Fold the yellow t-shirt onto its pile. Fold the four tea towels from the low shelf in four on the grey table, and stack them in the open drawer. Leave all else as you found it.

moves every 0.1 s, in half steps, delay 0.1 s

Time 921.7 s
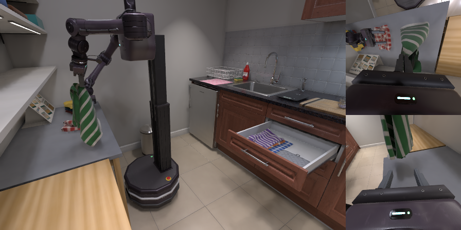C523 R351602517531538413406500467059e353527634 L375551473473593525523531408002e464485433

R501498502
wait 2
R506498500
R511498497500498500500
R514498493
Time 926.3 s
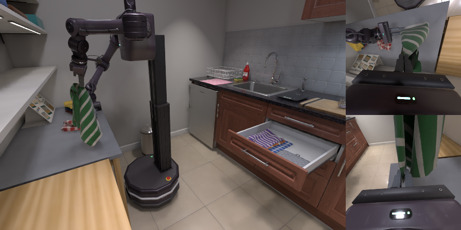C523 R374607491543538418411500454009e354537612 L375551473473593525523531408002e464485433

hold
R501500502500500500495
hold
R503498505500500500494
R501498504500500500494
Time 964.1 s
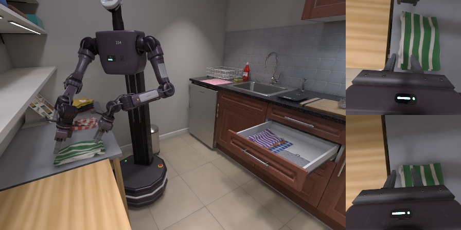C523 R347625429461589476453503588040e335561524 L388624451449581470454504589040e488570518

L500498502
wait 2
R499498504 L499498504
L497498503
hold
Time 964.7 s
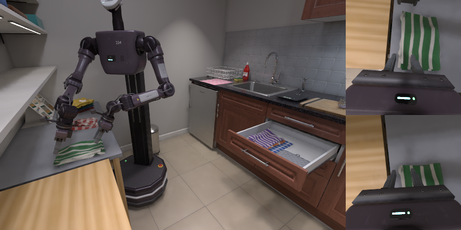C523 R347625429461589477454503589040e335561524 L388624451449581470454504589040e488570518

hold
R500498502
hold
B501503497
B503512489
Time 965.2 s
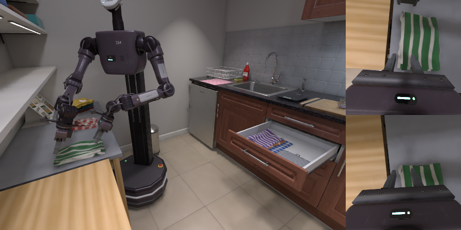C523 R347625429461589477454503589040e335561524 L388624451449581470454504589040e487571518

B506524477
B510536466
B513546457
B514552451
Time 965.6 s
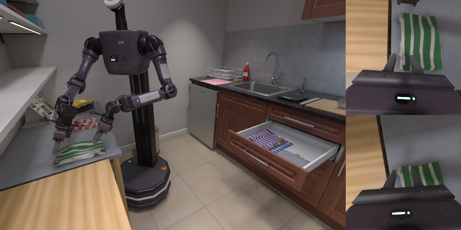C523 R346625430460589480461503592040e341561524 L389624448447581474461504592040e493571508

R502498500 B515555448
B516554448
B515551451
B513545456
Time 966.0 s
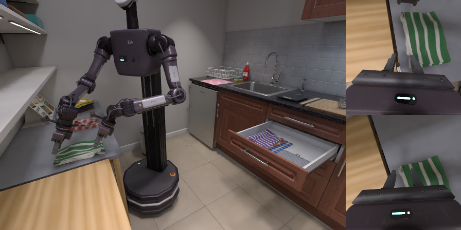C523 R347625429457589487476503597040e356561524 L392624440443581483477504597040e503571484

B510536464
B507525475
B503513487
hold
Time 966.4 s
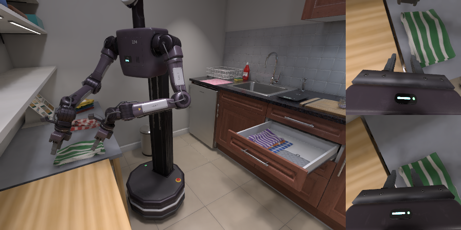C523 R347625428455589491486503599040e366561523 L393624435442581489486503599040e508571466

hold
hold
hold
hold
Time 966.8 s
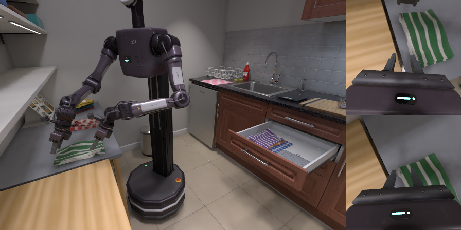C523 R346625430456589491486503599040e367561523 L392624436442581489486504599040e508571465

hold
hold
hold
hold
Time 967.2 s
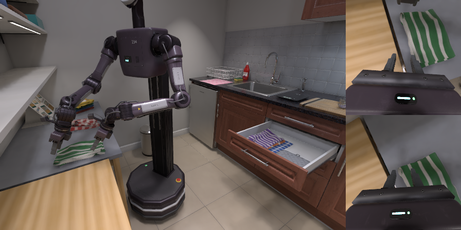C523 R346625429456589491486503599040e367561522 L392624436442581489486504599040e509571465

hold
R502498507500496500500 L501498502500502500500
R503496511500492500500 L503498503499504498500
R504496517502488500500 L505496503499508498500
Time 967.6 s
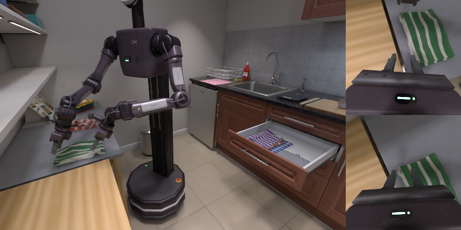C523 R346625430456589490484503599040e367561523 L392624436442581490487504599040e509571465

R506494524502484500500 L507496506499510498503
R507496531502480500500 L507498506497512495500
R508496533504476499500 L508498508497516495504
R511496538504472499500 L508496510497518495500
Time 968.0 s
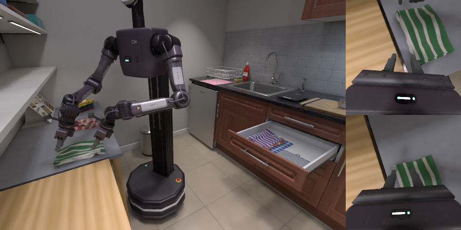C523 R348624435457589486471501596040e365563530 L394624437444583493496506600040e508570463

R512494542504468499503 L508496510496520493506
R513496545506466500500 L507498512496522493500
R516498543506464501500 L509498513496522493500
R516498541504464499500 L507498512496522493500
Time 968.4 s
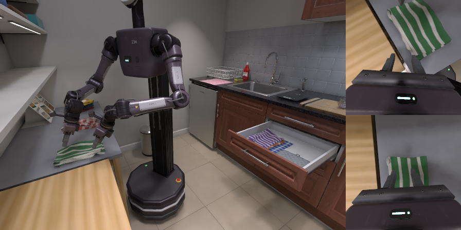C523 R350624444462590479448498585040e363565541 L395624439448585499512508599046e507569460

R516498541504466499504 L507500512496522493503
R519498540504466499500e483490535 L505498514496522493500
R519498538506464500505 L503498513496522493500
R520500534506464500500 L501500511496522493500
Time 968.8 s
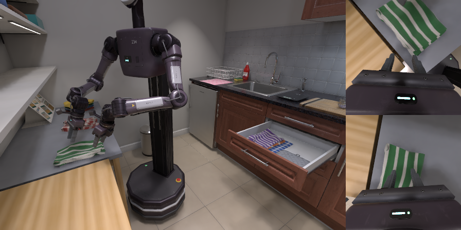C523 R354623453469591473426495567044e359564552 L396623442453588505530511595049e504568457

R521502532504466499500 L503502511496522493503
R523502531504466499500 L501500511496522493500
R525502531506464501500 L499498512496522493500
R523502531506464501500 L499500514496522493500
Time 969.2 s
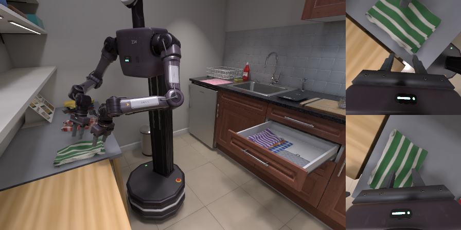C523 R358624460477592469411493544045e355561559 L396624444459591509546512588052e499566454

R523504531504466499503 L499504514496522493503
R523506531504466499500 L496506516498522493500
R526508529504464499504 L496508517498522493500
R528510528506464500500 L496508517496522493500
